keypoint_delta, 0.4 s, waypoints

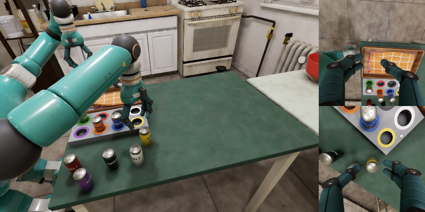R -94 369 406, -1 100 0, 56 0 83, 52, tips 0 -35 145, 12 34 146, -12 34 147. L -392 301 744, 0 100 0, 98 0 20, 40, tips 0 29 145, 12 -28 147, -12 -28 146. Base. Camera 480, -4 61 79, 100 6 0

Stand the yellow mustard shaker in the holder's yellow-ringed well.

R515531490498500496503500504t500499500i500500500m500501500 L500500500504500501496500499t500500500i500500500m500500501 B500500500
